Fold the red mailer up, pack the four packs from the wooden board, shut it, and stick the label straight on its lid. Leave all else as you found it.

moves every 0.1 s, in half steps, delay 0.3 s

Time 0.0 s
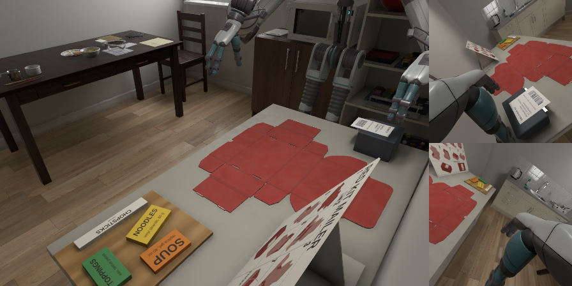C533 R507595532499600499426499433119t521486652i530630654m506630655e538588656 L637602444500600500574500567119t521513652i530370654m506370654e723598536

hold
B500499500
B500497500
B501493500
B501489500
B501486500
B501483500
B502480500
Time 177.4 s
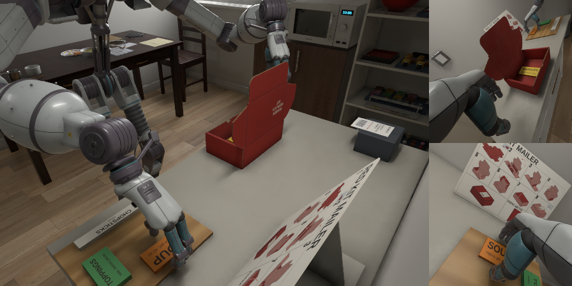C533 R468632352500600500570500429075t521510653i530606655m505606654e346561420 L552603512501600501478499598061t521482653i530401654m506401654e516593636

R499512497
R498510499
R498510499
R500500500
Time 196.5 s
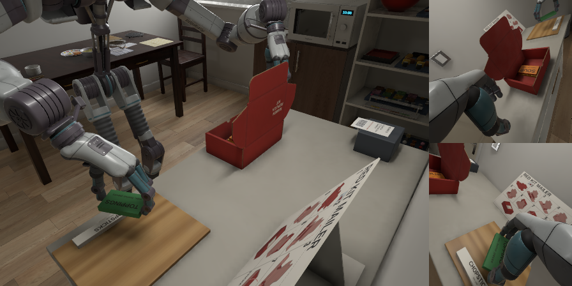C533 R444614370500600499597500477095t521502654i530616655m506617655e316550422 L552603512501600501478499598061t521482653i530401654m506401654e516594636

R545496567503458499500e540510492
R545494567503458499500
R546496565502460501500
R546496565502460501500
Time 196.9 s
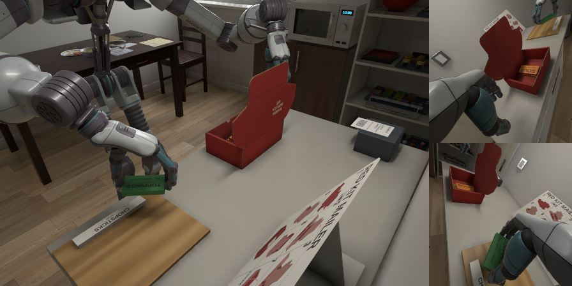C533 R453613384500600499600500506095t521502654i530616655m506617655e322553421 L553603512501600501478499598061t521482653i530401654m506401654e516593636

R546496565500460500500
R545496567500458500500
R545496567502458501500e562508497
R545496567502460501500
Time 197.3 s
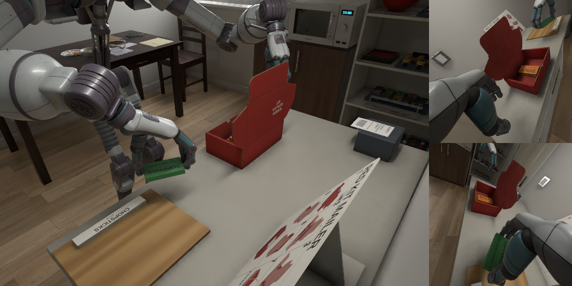C533 R462612398500600500594500535095t521502654i530616655m506617655e331555420 L552603512501600501478499598061t521482653i530401654m506401654e516594636

R546496565502460501500
R547498568500462500500
R550496571500468500500
R559496578500482500500e562506503
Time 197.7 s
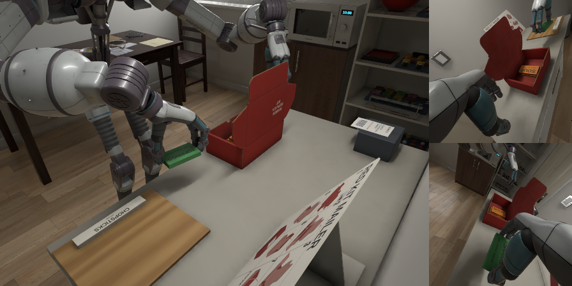C533 R472611411500600500580500560095t521502654i530616655m506617655e343557419 L553603512501600501478499598061t521482653i530401654m506401654e516593636

R567496585502494501500e563504506
R576498584e568506510
R584498578500500500500e577508515
R585504576e583510517
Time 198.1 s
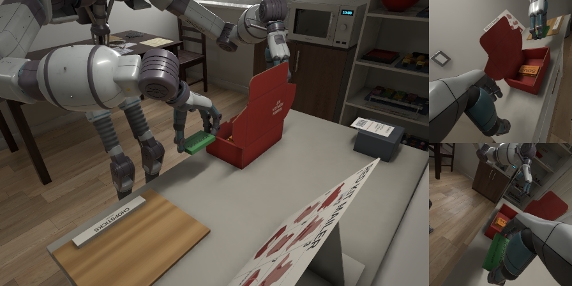C533 R483611427500600500567500574095t521502654i530616655m506617655e356560420 L552603512501600501478499598061t521482653i530401654m506401654e516594636

R588502573e582508520
R588500573e585506523
R586502572e584506527
R578520570e579512530
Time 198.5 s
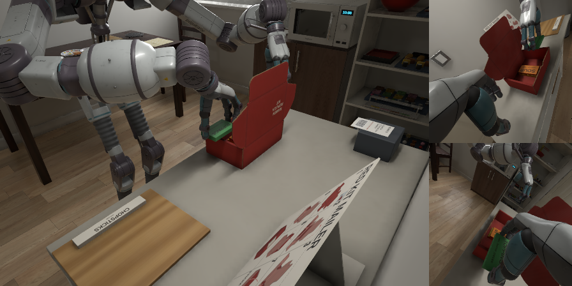C533 R500611443499600500567501575095t521502654i530616655m506617655e372561422 L553603512501600501478499598061t521482653i530401654m506401654e516593636

R569532560
R543526535
hold
R499498497
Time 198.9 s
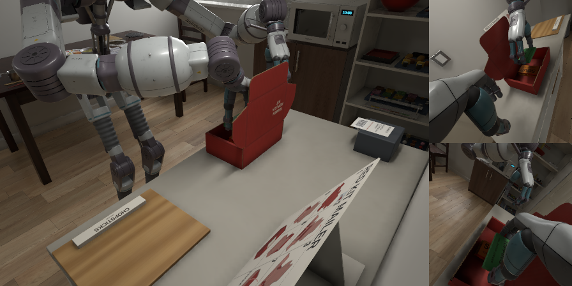C533 R517613457499600500567501574095t521502654i530616655m506617655e389563428 L553603512501600501478499598061t521482653i530401654m506401654e516593636

hold
hold
Ri499493501
R502520501
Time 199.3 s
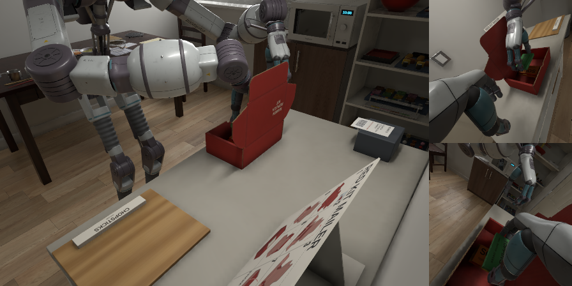C533 R521615460500600500567500574095t521502654i530616655m506617655e395564431 L552603512501600501478499598061t521482653i530401654m506401654e516593636

R500552500
R497572501
R498562499
R500540500e500512506
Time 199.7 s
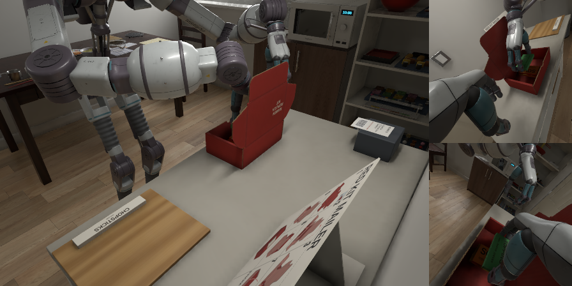C533 R521618460500600500567500574095t521502654i530616655m506617655e394565431 L553603512501600501478499598061t521482653i530401654m506401654e516593636

hold
R500504500t500506500i500496500m500498500
Rt500499500i500499500m500499500
Ri500501500m500501500
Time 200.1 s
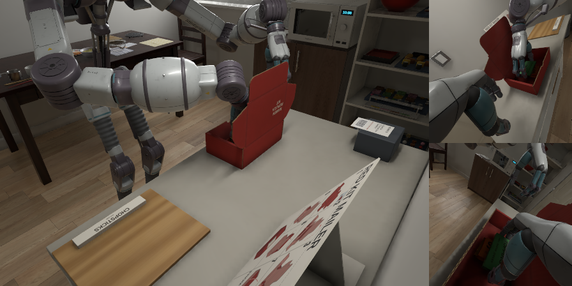C533 R521629460500600500567500574095t521502654i530616655m506617655e394571433 L553603512501600501478499598061t521482653i530401654m506401654e516594636

hold
Rt500500501i500501500m500502500
Ri500501500m500502500
Rt500495500i500505500m500505500
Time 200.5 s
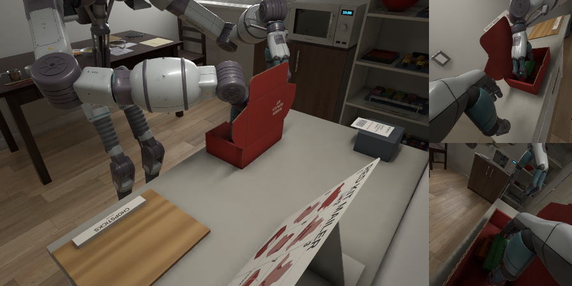C533 R520629460500600500567500574098t521499653i530617655m506618655e394571433 L552603512501600501478499598061t521482653i530401654m506401654e516593636

Rt500492499i500508500m500506500
Ri500506500
Ri500501500
hold
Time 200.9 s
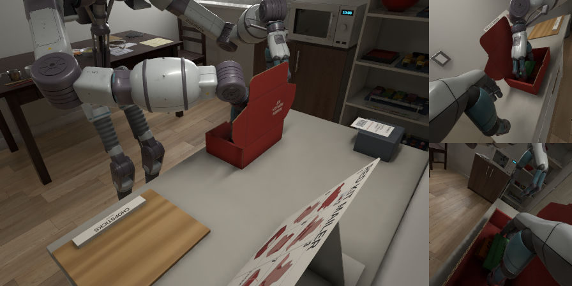C533 R520629460500600500567500574105t521497654i530622655m506622655e394571433 L552603512501600501478499598061t521482653i530401654m506401654e516593636

hold
R498454499
R494412494
R473400474
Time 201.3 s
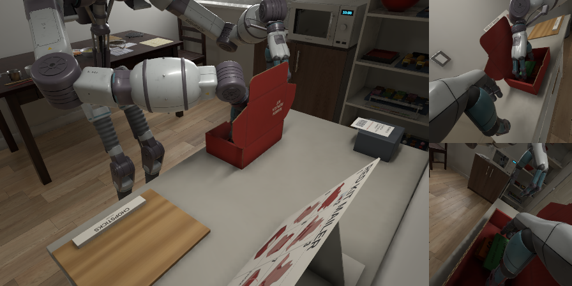C533 R520629460500600500567500574114t521491653i530624655m506625655e394571433 L553603512501600501478499598061t521482653i530401654m506401654e516593636

R443432456t500503500i500499500m500499500e448466466
R423464439t500506500i500496500m500495500e426478463
R414482428t500509500i500493500m500492500e416486468
R408498426t500510500i500491500m500489500e412494473
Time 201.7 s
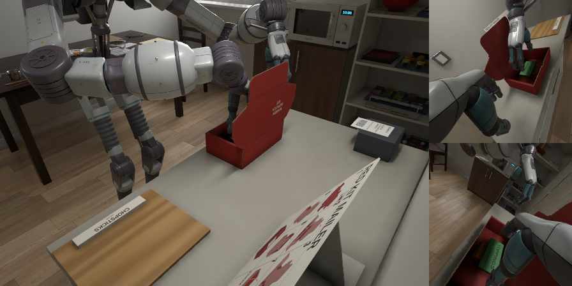C533 R517614457500600499567500574114t521491653i530625655m506625655e392565430 L553603512501600501478499598061t521482653i530401654m506401654e516593636

R411498425t500511500i500490499m500489500e413492478
R410498427t500511500i500490500m500489500e416492481
R412498429501502503500t500511500i500490500m500489500e416490485
R422500435499516502500t500511500i500490500m500489500e416490487
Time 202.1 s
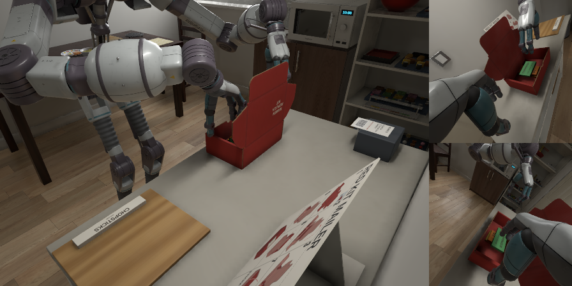C533 R499611443501600500567500574093t521502653i530615655m506615655e375562423 L552603512501600501478499598061t521482653i530401654m506401654e516594636

R434502443500530500500t500510500i500490500m500489500e416488492
R443506450500538500500t500510500i500490500m500489500
R447504449500540500500t500502500i500495500m500495500
R447508449499542502500t500502500i500495500m500496500
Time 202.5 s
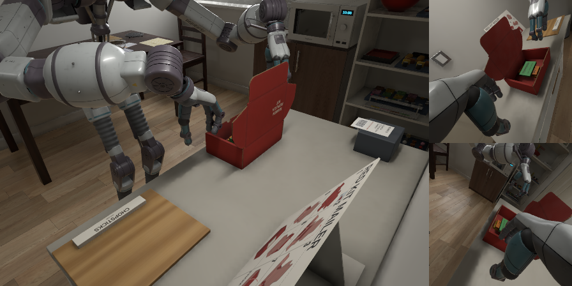C533 R482611429500600499572500569067t521515653i529602655m506601655e357560420 L553603512501600501478500598061t521482653i530401654m506401654e516593636

R449510450500542500500t500502500
R449508450500542500500t500499500i500499500m500499500
R447510449500540500500t500504499i500497499m500498499
R447508449500540500500t500501500i500499500m500500499e434478504
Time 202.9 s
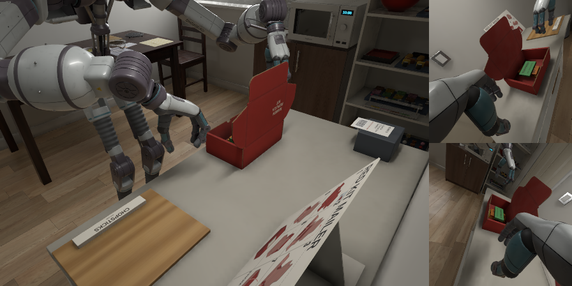C533 R471612419500600500589500546053t521520653i529594655m506593655e341558420 L552603512501600501478499598061t521482653i530401654m506401654e516593636

R447510449500542500500t500502500i500498500m500499500e435476506
R449508450498542499500i500501500m500501500
R449506450498542499500m500501501
R449510450500540500500
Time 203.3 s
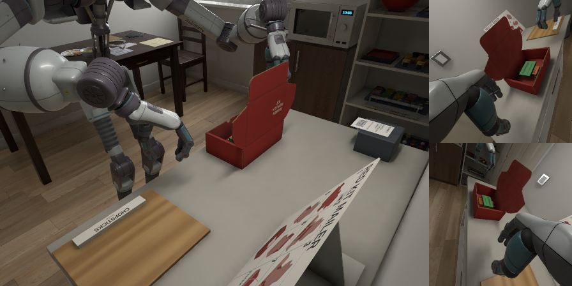C533 R460614408500600500598500518049t521523653i529592655m506592654e326555421 L552603512501600501478499598061t521482653i530401654m506401654e516593636

R447510449500540500500
R449508450498542499500
R449508450497542501500
R449510450499542502500
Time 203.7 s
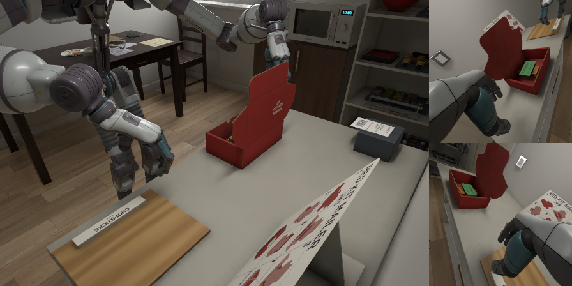C533 R450616398500600501599500489050t521523653i529593654m506593655e314551423 L552603512501600501478499598061t521482653i530401654m506401654e516593636

R449514450500542500500
R453522449498542499500
R459534451497540501500e485496506
R468550450497534501500
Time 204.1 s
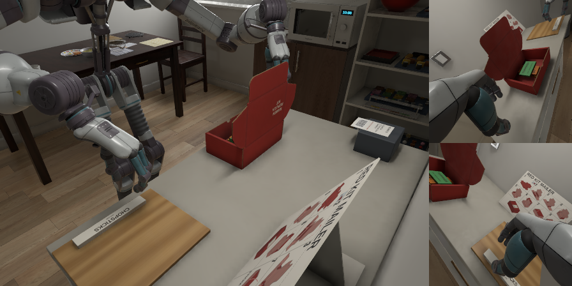C533 R439617387500600501592500460050t521523653i529593654m506593655e306549425 L552603512501600501478499598061t521482653i530401654m506401654e516593636

R475560454499528502500
R486546472500518500500
R495518488
hold
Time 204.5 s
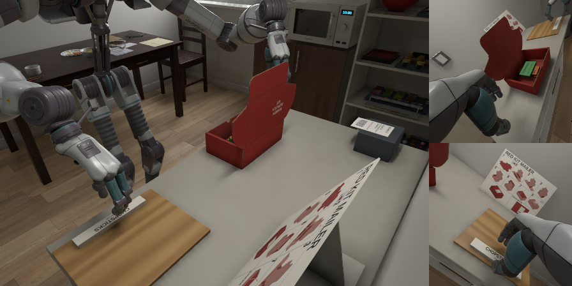C533 R431625377500600500578500437050t521523653i529593654m506593655e302548427 L552603512501600501478500598061t521482653i530401654m506401654e516593636

hold
hold
hold
R502502501
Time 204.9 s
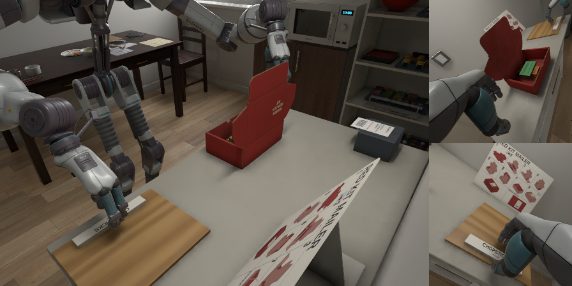C533 R430629375500600500574500433050t521523653i529593654m506593655e303550427 L552603512501600501478499598061t521482653i530401654m506401654e516593636

R500506500
R499510502
R499512502
R501512503
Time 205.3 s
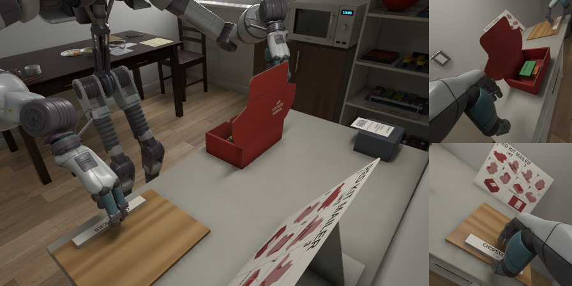C533 R430629375500600500574500433050t521523653i529593654m506593655e303550427 L553603512501600501478499598061t521482653i530401654m506401654e516593636

R500512500
R500512500
R500510500
R499510502
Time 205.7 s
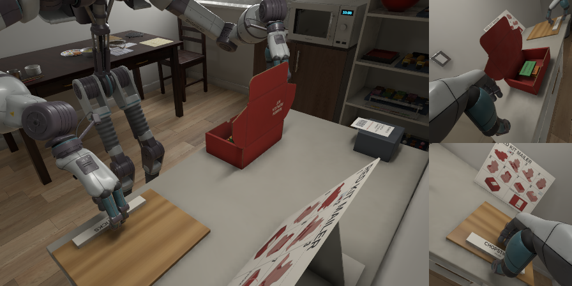C533 R430632375500600500574500433050t521523653i529593654m506593655e303551427 L552603512501600501478499598061t521482653i530401654m506401654e516593636

R499510502
R499512502
R500512500
R500500500
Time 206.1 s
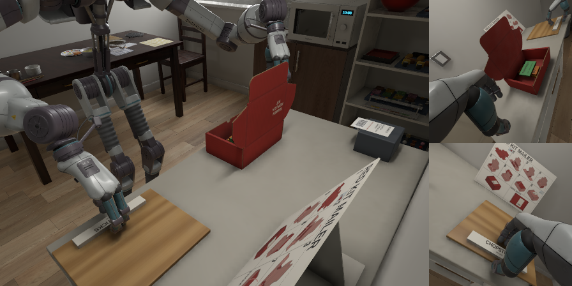C533 R430634375500600500574500433050t521523653i529593654m506593655e303552427 L553603512501600501478499598061t521482653i530401654m506401654e516593636

hold
hold
hold
hold
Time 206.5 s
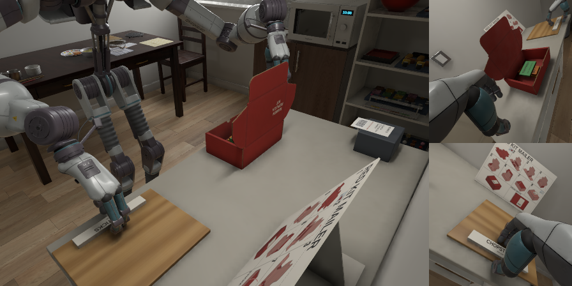C533 R430635375500600500574500433050t521523653i529593654m506593655e304552427 L552603512501600501478499598061t521482653i530401654m506401654e516593636

hold
Rm500499499
Rt500504500i500497500m500495500
Rt500508500i500493500m500492500
Rt500510500i500490500m500490500
Rt500511500i500489500m500489500
Rt500510500i500489500m500489500
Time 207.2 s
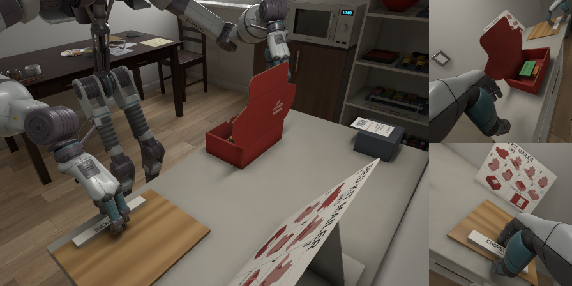C533 R430635375500600500574500433048t521524653i529592654m506591654e304552427 L553603512501600501478499598061t521482653i530401654m506401654e516593636

Rt500510500i500490500m500495500
Rt500499500i501500500m500499500
Rt500504498i500499499m500498498
Rt501509497i500496498m500496498
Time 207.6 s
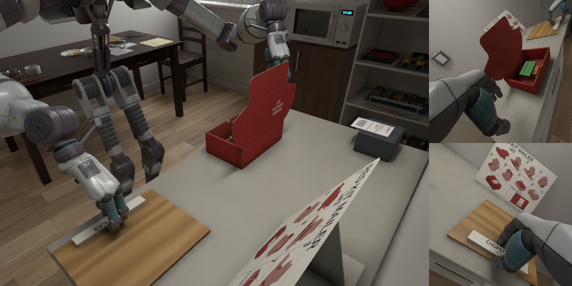C533 R430635375500600500574500433025t521534654i529580655m506579655e304552427 L553603512501600501478499598061t521482653i530401654m506401654e516593636

Rt501512497i500494498
Ri500494498
Rt501512497i500493498m500495498
hold
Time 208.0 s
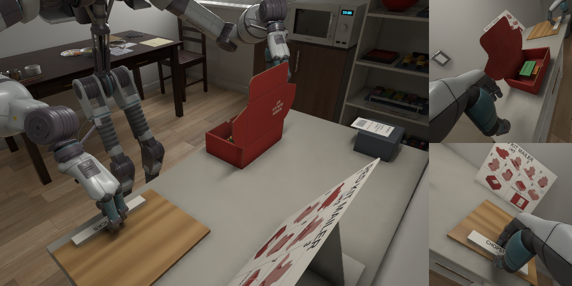C533 R430635375500600500574500433024t522535653i530579654m506579655e304552427 L552603512501600501478499598061t521482653i530401654m506401654e516593636

hold
R508460509499498502500
R519422519499494502500
R539410540500488500500
R558434561500484500500
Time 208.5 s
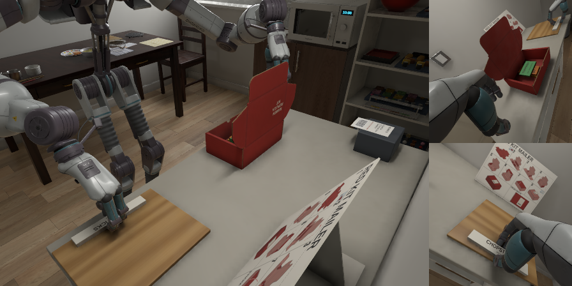C533 R430635375500600500574500433023t522536653i530579654m506579654e304552427 L552603512501600501478499598061t521482653i530401654m506401654e516593636

R571452574500480500500
R575460575502480501500e543506485
R575472575502480501500e549508484
R578482578500480500500
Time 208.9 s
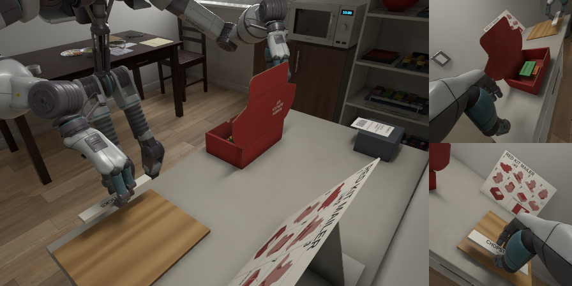C533 R437620383500600500579500439023t522536653i530579654m506579654e305550426 L552603512501600501478499598061t521482653i530401654m506401654e516593636

R579490580500480500500
R580494579502480501500
R580492579502480501500
R580492579500480500500e572518492
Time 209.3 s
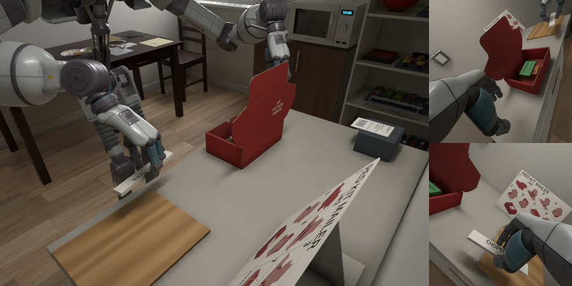C533 R453614398500600499587500450023t522536653i530579654m506579654e315552423 L553603512501600501478499598061t521482653i530401654m506401654e516593636

R578494578500480500500e574514493
R580492579501482498500e577516496
R580496579503486499500e582522499
R580496577500490500500e588522501
